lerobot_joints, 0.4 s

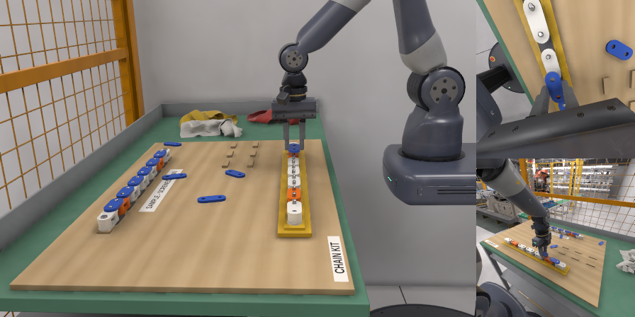R joints -6 25 108 0 47 -85, 411 35 86, 0 0 -100, 100 1 0, 27. Torso joints 505. Base. Camera 398 1256 422, 13 -95 -29, -99 -12 -5
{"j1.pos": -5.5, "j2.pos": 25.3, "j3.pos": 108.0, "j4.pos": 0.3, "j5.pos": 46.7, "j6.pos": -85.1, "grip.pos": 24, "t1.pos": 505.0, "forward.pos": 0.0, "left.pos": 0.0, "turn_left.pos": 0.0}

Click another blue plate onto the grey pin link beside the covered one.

{"j1.pos": -5.5, "j2.pos": 27.0, "j3.pos": 107.6, "j4.pos": 0.1, "j5.pos": 45.8, "j6.pos": -85.0, "grip.pos": 0, "t1.pos": 505.0, "forward.pos": 0.0, "left.pos": -0.1, "turn_left.pos": 0.0}
